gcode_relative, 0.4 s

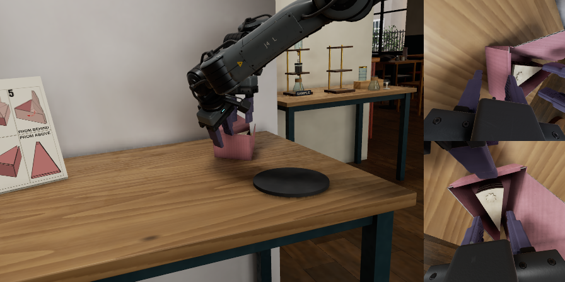R 619 -84 107, 0 0 -100, 99 -14 0, 41. L 639 10 72, 5 -55 -83, -31 -80 51, 40. Base. Camera 255 907 306, 41 -88 -24, -91 -41 -6

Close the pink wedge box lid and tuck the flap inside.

T1 G91 G1 X9.0 Y-7.3 Z43.3 A5.1 B-0.4 C-4.1 S40.5
T2 G91 G1 X0.0 Y0.0 Z0.0 A0.0 B0.0 C0.0 S39.2
